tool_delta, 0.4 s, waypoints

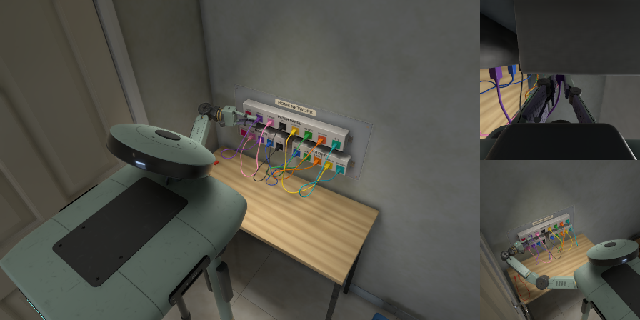R 12 817 1238, 93 0 -38, 1 -100 1, 12. Base. Camera 1123, -4 65 76, 100 6 0

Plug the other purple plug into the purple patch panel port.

R500500500500500500515 B501500500
